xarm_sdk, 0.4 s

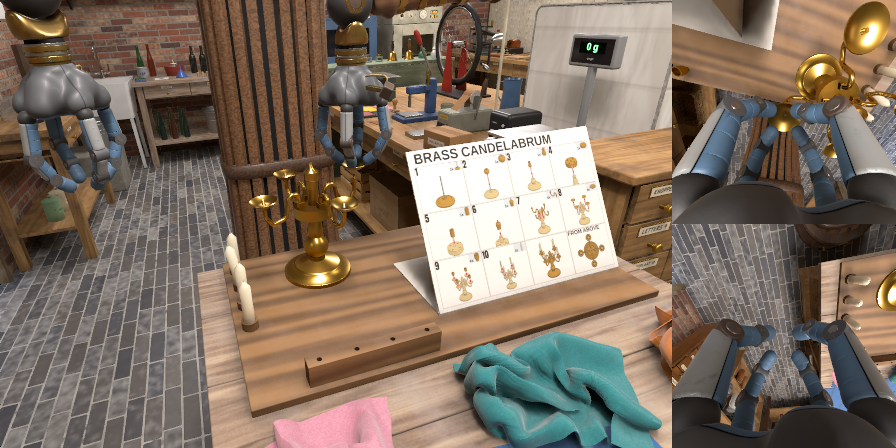R 487 -435 284, 0 0 -100, 81 58 0, 40, tips 0 -30 179, 30 0 179, 0 30 179, -30 0 179. L 473 52 248, 0 1 -100, 85 -52 -1, 33, tips 0 26 177, 28 0 178, 0 -26 177, -28 2 177. Base. Camera 1278 -249 515, -86 27 -44, 32 95 -4
right.set_servo_cartesian([487.0, -435.3, 284.4, -179.9, -0.1, 125.7])
right.set_gripper_position(175)
right.move_thumb(0.0, -29.8, 178.8)
right.move_index(30.1, -0.1, 178.5)
right.move_middle(0.0, 29.9, 178.9)
right.move_ring(-30.0, -0.3, 179.2)
left.set_servo_cartesian([472.7, 52.4, 247.6, -179.6, -0.2, 58.6])
left.set_gripper_position(144)
left.move_thumb(0.0, 26.1, 177.1)
left.move_index(28.1, 0.0, 177.8)
left.move_middle(-0.4, -26.5, 177.4)
left.move_ring(-28.3, 1.6, 177.4)
base.move(0.0, 0.0, 0.0)

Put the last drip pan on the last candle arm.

right.set_servo_cartesian([486.9, -435.5, 284.3, -179.9, -0.1, 125.7])
right.move_index(30.0, 0.0, 178.6)
right.move_ring(-29.9, -0.3, 179.2)
left.set_servo_cartesian([473.2, 52.5, 234.5, -179.8, -0.2, 58.7])
left.set_gripper_position(79)
left.move_thumb(0.0, 21.3, 174.8)
left.move_index(15.2, -0.2, 171.8)
left.move_middle(-0.4, -15.5, 172.1)
left.move_ring(-16.9, 0.1, 171.9)
base.move(0.0, 0.1, 0.0)
